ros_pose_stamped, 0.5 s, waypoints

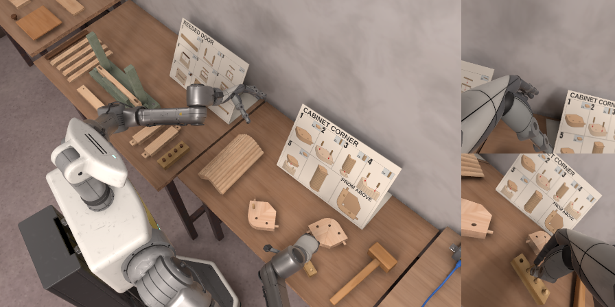R 505 -244 68, 1 0 -100, 96 28 0, 0, tips 17 41 135, 17 63 136, 7 48 74, -11 45 65. L 659 244 272, 39 -66 -64, -86 -51 1, 104, tips 9 10 133, 25 -112 135, 6 -113 135, -11 -113 131. Camera 145 -606 1572, 21 48 -85, 83 -55 -10
right_pose: {position: {x: 0.5052, y: -0.2443, z: 0.0681}, orientation: {x: 0.598, y: 0.801, z: 0.002, w: 0.002}}
right_gripper: {position: 0.0000}
right_thumb: {thumb_x: 0.0168, thumb_y: 0.0407, thumb_z: 0.1350}
right_index: {index_x: 0.0173, index_y: 0.0627, index_z: 0.1358}
right_middle: {middle_x: 0.0071, middle_y: 0.0477, middle_z: 0.0738}
right_ring: {ring_x: -0.0108, ring_y: 0.0446, ring_z: 0.0655}
left_pose: {position: {x: 0.6586, y: 0.2443, z: 0.2716}, orientation: {x: 0.788, y: -0.448, z: 0.365, w: 0.211}}
left_gripper: {position: 0.1037}
left_thumb: {thumb_x: 0.0088, thumb_y: 0.0099, thumb_z: 0.1331}
left_index: {index_x: 0.0249, index_y: -0.1124, index_z: 0.1349}
left_middle: {middle_x: 0.0065, middle_y: -0.1126, middle_z: 0.1353}
left_ring: {ring_x: -0.0113, ring_y: -0.1132, ring_z: 0.1313}

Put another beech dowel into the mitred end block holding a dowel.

right_pose: {position: {x: 0.4913, y: -0.1622, z: 0.1044}, orientation: {x: 0.598, y: 0.801, z: 0.005, w: 0.001}}
right_thumb: {thumb_x: 0.0178, thumb_y: 0.0462, thumb_z: 0.1336}
right_index: {index_x: 0.0178, index_y: 0.0574, index_z: 0.1339}
right_middle: {middle_x: 0.0071, middle_y: 0.0475, middle_z: 0.0742}
right_ring: {ring_x: -0.0108, ring_y: 0.0442, ring_z: 0.0659}
left_pose: {position: {x: 0.6587, y: 0.2451, z: 0.2714}, orientation: {x: 0.786, y: -0.450, z: 0.369, w: 0.209}}
